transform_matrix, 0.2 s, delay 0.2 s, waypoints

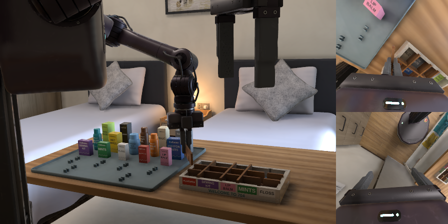R 290 -384 404, 0 0 -100, 0 100 0, 110. L 389 322 97, 0 -3 -100, 100 -9 0, 5. Base. Camera 105 -828 448, 19 96 -19, 98 -20 -4
right matrix: -1.000 0.000 -0.002 0.290 0.000 1.000 0.000 -0.384 0.002 0.000 -1.000 0.404; gripper: 0.110
left matrix: 0.091 0.996 -0.002 0.389 0.995 -0.091 -0.030 0.322 -0.030 0.001 -1.000 0.097; gripper: 0.005
base: 0.000 0.000 0.000

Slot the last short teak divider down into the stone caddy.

right matrix: -1.000 0.000 -0.002 0.290 0.000 1.000 0.001 -0.385 0.002 0.001 -1.000 0.404
left matrix: 0.318 0.948 -0.014 0.474 0.947 -0.318 -0.037 0.264 -0.040 -0.001 -0.999 0.098; gripper: 0.000
base: 0.000 -0.001 0.000
